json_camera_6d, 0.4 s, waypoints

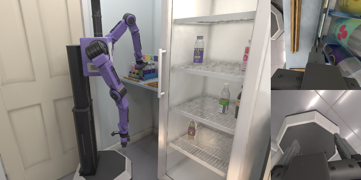R -87 476 1390, 2 95 30, 3 30 -95, 94. L 57 -147 1727, 14 90 42, 75 -37 54, 2. Base. Camera 1341, -2 -95 -30
{"right": {"position": [-0.087, 0.476, 1.390], "rotation": [0.999, -0.028, 0.025, 0.032, 0.300, -0.954], "gripper": 0.094}, "left": {"position": [0.057, -0.147, 1.727], "rotation": [-0.642, -0.242, 0.728, 0.754, -0.369, 0.543], "gripper": 0.002}, "base": [0.000, 0.000, 0.000]}

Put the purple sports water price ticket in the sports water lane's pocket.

{"right": {"position": [-0.087, 0.476, 1.390], "rotation": [0.999, -0.027, 0.025, 0.032, 0.300, -0.953], "gripper": 0.094}, "left": {"position": [0.057, -0.145, 1.728], "rotation": [-0.642, -0.232, 0.731, 0.753, -0.366, 0.546], "gripper": 0.000}, "base": [0.000, 0.000, 0.001]}
